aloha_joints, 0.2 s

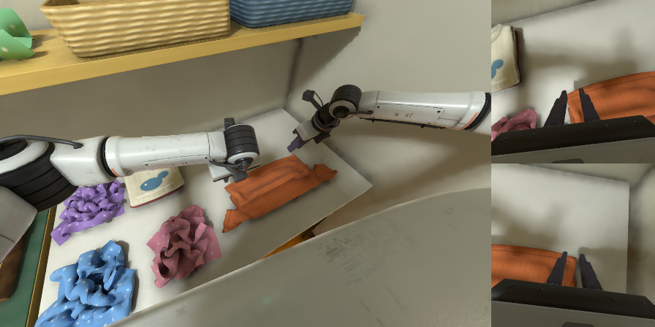R joints 86 74 -101 112 -109 58 35, 489 -354 854, 37 6 -93, 15 -99 0, 30. L joints 82 -2 -97 92 -120 88 101, 441 -83 853, 37 3 -93, 6 -100 0, 30. Torso joints 350. Base. Head -20 52. Camera 140 -26 1311, 58 -21 -79, -34 -94 0
[1.433, -0.042, -1.694, 1.612, -2.088, 1.532, 1.763, 0.23, 1.501, 1.294, -1.756, 1.951, -1.905, 1.020, 0.610, 0.24, 0.350, 0.000, 0.000, 0.000, -0.347, 0.909]

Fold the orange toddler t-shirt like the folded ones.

[1.392, -0.067, -1.721, 1.559, -2.125, 1.536, 1.855, 0.23, 1.454, 1.266, -1.772, 1.955, -1.967, 0.981, 0.670, 0.24, 0.350, 0.000, 0.000, 0.000, -0.348, 0.908]
